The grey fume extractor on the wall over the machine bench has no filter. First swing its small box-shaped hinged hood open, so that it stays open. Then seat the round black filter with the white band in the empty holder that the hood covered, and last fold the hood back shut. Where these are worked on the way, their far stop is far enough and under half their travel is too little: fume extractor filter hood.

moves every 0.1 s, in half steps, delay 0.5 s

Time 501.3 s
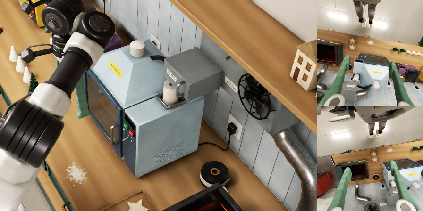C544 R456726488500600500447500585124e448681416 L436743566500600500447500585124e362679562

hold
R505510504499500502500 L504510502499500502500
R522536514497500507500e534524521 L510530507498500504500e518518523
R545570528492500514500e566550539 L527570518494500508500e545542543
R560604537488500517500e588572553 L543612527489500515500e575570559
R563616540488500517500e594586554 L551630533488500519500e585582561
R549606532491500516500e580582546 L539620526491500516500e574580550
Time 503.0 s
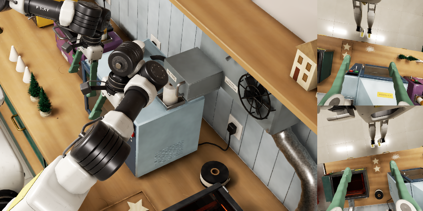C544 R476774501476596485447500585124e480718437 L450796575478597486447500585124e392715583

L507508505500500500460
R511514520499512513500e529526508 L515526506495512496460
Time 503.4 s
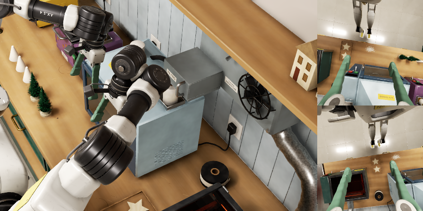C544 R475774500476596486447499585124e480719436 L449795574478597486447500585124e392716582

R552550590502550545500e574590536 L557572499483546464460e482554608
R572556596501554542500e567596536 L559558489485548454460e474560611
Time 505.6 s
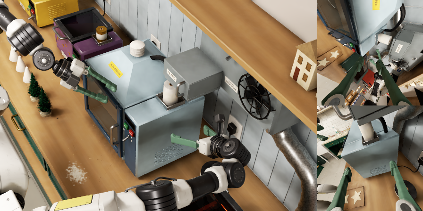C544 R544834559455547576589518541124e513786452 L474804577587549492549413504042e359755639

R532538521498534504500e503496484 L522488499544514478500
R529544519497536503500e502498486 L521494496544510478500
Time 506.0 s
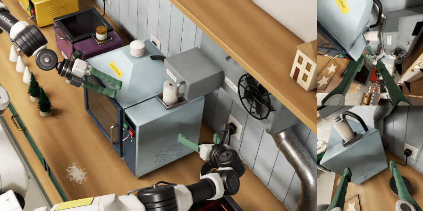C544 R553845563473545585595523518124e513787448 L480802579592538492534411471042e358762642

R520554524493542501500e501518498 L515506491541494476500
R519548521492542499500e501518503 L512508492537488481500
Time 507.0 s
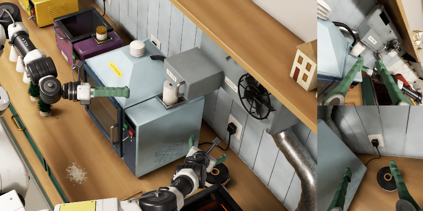C544 R565870572535553577583521448124e513792450 L488803576598508516518448417042e379782640

R505534489492526492500 L540472463525496507500e559554449
R504530491493526495500 L547464468525498508500e555546448
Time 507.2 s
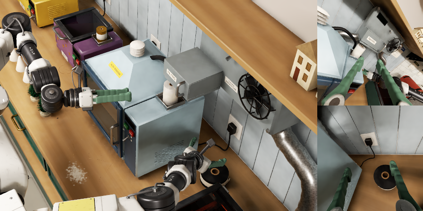C544 R566875572547554570576516437124e512794454 L490804573597506522522456413042e387794638

R498532488493524495500 L548466479523500512500e545556447
R497526488493524495500 L547464492521500511500e536556446
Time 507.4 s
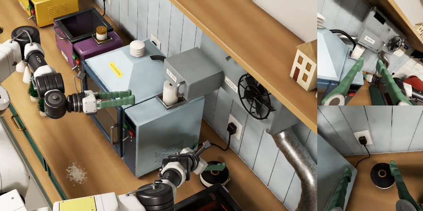C544 R567878571556554563569512428124e511796458 L493802570596506526527465410042e393803633

R495524487495522496500 L543468501518500510500
R491522490495518496500 L537478510516502509500
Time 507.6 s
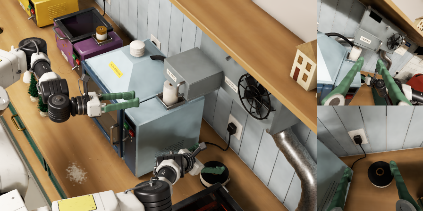C544 R568882570564554555562508422124e510798462 L497799566596506529529474408042e400810627

R494516489494514498500 L530488515511502509500
R494512493496510498500 L521494516508500508500
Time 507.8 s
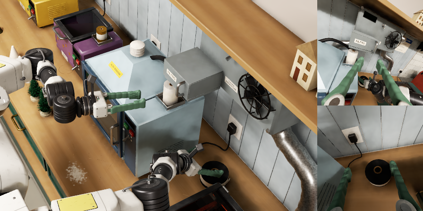C544 R568885569569554548555505416124e508801466 L503796563595509530531484406042e405818621

R498506495 L510496511
R498502499500502500500
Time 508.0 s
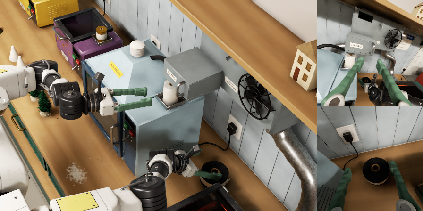C544 R567888568574554541547503412124e506804469 L508792563595511530531492405042e409824614

L499500502
hold
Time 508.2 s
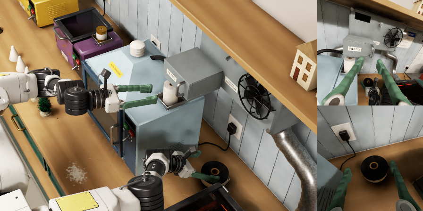C544 R566890566576554536543501410124e504806472 L511791565594513530531497405042e410829610

hold
hold
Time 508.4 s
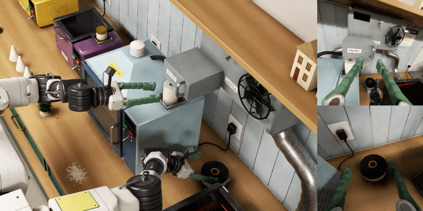C544 R566891566577553534541500409124e504807472 L513791566594515531531499405042e411831608

R519510497 L523502501502500501500
R534520497 L547504503
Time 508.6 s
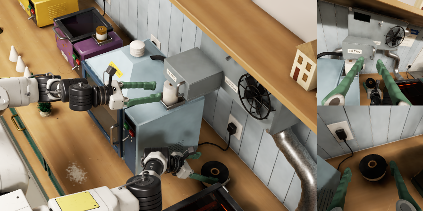C544 R566891566577554534540500409124e504807473 L513791567594514531531499405042e411830608

R533526499 L557504505
R526524505501500498500 L552506505
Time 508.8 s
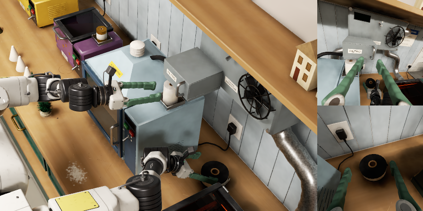C544 R566891566577554534540500409124e504808473 L513791567594514531531499405042e411830609

R523522508 L543506507500502500500
R518522510 L535504509
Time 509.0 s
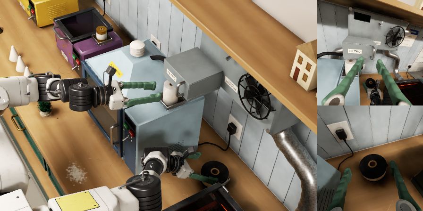C544 R568891566577553534540500408124e504808473 L514791567594514531531500405042e411829609

R518520508 L531504509
R517518507 L525504507
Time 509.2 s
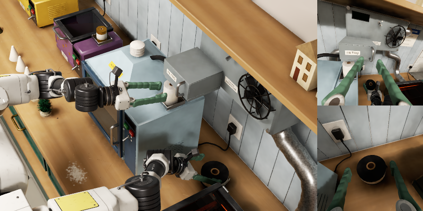C544 R572895566577554534540500408124e503810474 L522791568594514531531500405042e413825609

R512512503 L514504504
R504502502 L504500502
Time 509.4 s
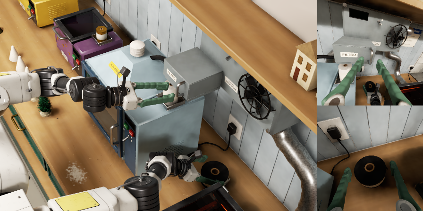C544 R574897566578553534540500408124e501813476 L526792568594514531531500405042e414822609

hold
R497500501500498500480 L497500501500500500460
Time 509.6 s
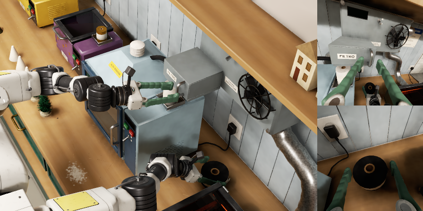C544 R576899567578553534540500408124e499815478 L529792569594514531531500405042e415820609

R500500500 L500500500500500500460
R501500498500500500500 L502500501500500500460
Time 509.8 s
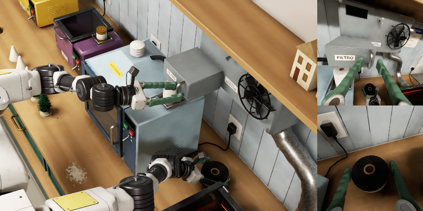C544 R578900568578553534540500408124e498817479 L531793570594514530531500405042e415820610

hold
L500500500500500500469
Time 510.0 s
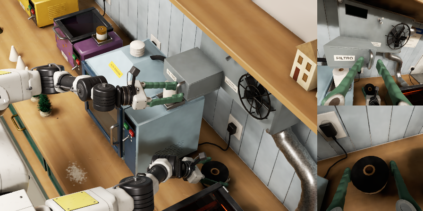C544 R577900568578553534540500408124e498816479 L531792570594514530531500405042e415820610

R500500500
hold
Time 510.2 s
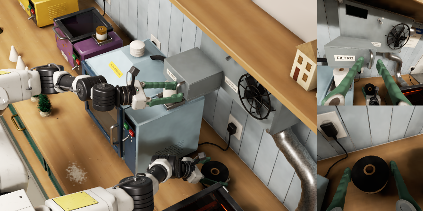C544 R577900568577553535541500409122e498816478 L531793570594514530531500405041e415820610

hold
R500496500
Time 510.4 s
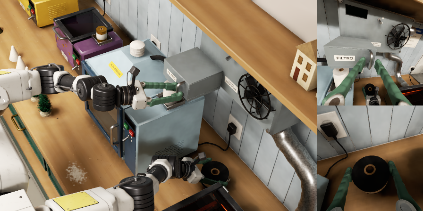C544 R577900568578553535541500409114e499816478 L531792570594514530531500405017e415820610

R500476500 L497494501496500498500
R500454500 L497488503492500494500
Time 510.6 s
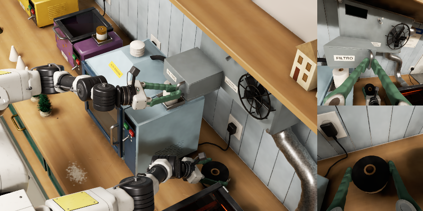C544 R577900568578553535541500409113e498816478 L531792570594514530531500405009e415820610

R494434498 L495476507485500489500e494504504
R481428494500496500500 L493468510480500487500
R462422488500492500500 L490462513475500483500
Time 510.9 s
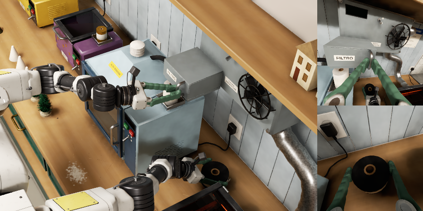C544 R577900568578553535541500409113e499816478 L531792570594514530531500405009e415820610

R445422481499488502500 L488458517469500480500
R433420478500486500500e532432442 L486458522468498479500
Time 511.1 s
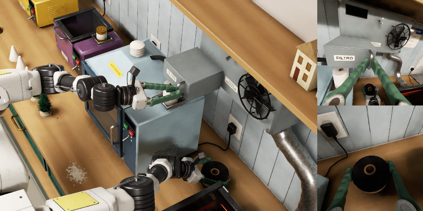C544 R577897568578553535541500409113e500813477 L531792570594514530531498405009e415820610

R430420476500486500500e524434445 L485460524468498479500
R428422475500486500500e519440445 L482462527468498479500
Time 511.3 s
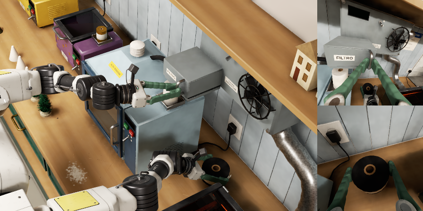C544 R576890567577553535541500409113e503807473 L531789570595512529530490405009e414821610

R430418476500486500500e513444449 L480462531468498478500
R428424475499486502500e510450452 L480468531468500479500
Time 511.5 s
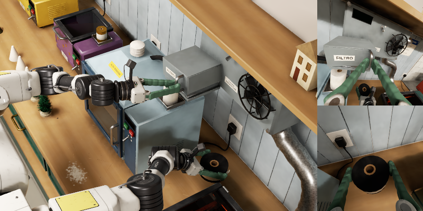C544 R571882566576553538545500411113e507800467 L530785572596509528529478407009e413822611

R428418475499486502500e504450456 L479468534468498479500
R428420475499486502500e499448462 L479474534469498480500
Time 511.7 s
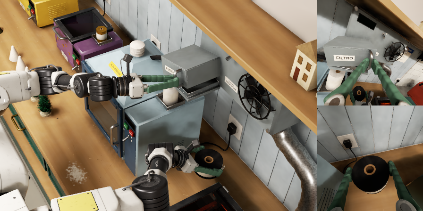C544 R564873563574553542549500413113e510793461 L528781574596505527527464410009e412823612

R430420476500486500500 L478476536469498480500
R428422475498486499500 L477480538469498480500
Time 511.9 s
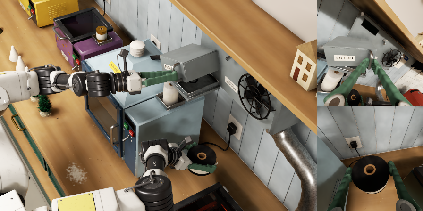C544 R556865560572552546554500416113e512787455 L527777577596501527524451416009e410824613

R428418475500486500500 L474482539468498479500
R431418479500486500500e490440472 L474486541468498479500
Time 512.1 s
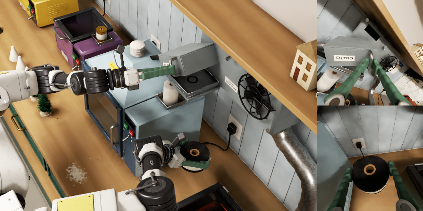C544 R549856557569553550558500419113e513781450 L525773580596497527519439423009e408826614

R437414484500484500500e489438471 L474488541469498480500
R453406497500484500500e483438469 L474492541469498480500
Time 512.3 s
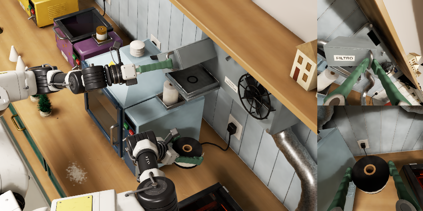C544 R541847555566553553563500422113e513776446 L522771583596492528514429431009e407827616

R470400509499484502500e485450469 L474496539469500482500
R490394524499484502500e486458472 L477498538470500483500
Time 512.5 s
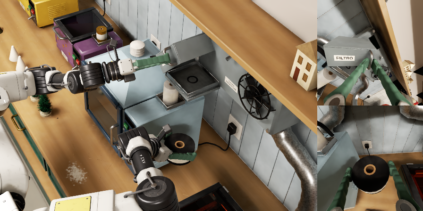C544 R533839552563553557567500426113e512770442 L520768587595488529509420440009e404829617

R506398535500484500500e487466479 L479502534474498484500
R516400539501484498500 L484502528481498488500
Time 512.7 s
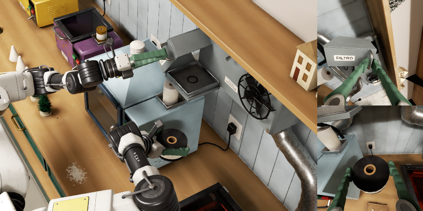C544 R526830550560552560571500430113e511763439 L517767591594485531502413451009e402831617

R518402538500486500500 L486502522484498491500
R515410535502488501500 L488502517488498493500
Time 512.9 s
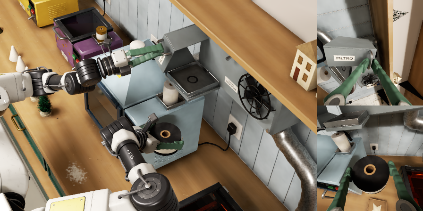C544 R522820550556552564575500434113e509758435 L515766596593481533495408462009e401834617

R512424532503490499500 L493502512492498494533
R509442524501492498500 L495502507
